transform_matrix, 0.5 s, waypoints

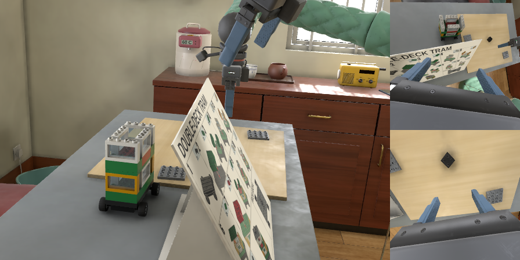R 697 -132 130, 0 0 -100, -25 -97 0, 77. L 789 305 349, 26 -43 -87, -67 -73 16, 110. Base. Camera 997 1032 440, -17 -94 -30, -99 16 5
right matrix: 0.967 -0.254 0.004 0.697 -0.254 -0.967 0.000 -0.132 0.003 -0.001 -1.000 0.130; gripper: 0.077
left matrix: 0.700 -0.666 0.258 0.789 -0.537 -0.728 -0.426 0.305 0.471 0.160 -0.867 0.349; gripper: 0.110
base: 0.000 0.000 0.000

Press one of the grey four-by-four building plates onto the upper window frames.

right matrix: 0.975 -0.223 0.001 0.594 -0.223 -0.975 -0.003 -0.230 0.002 0.003 -1.000 0.098
left matrix: 0.703 -0.663 0.257 0.790 -0.536 -0.732 -0.422 0.306 0.467 0.159 -0.870 0.348
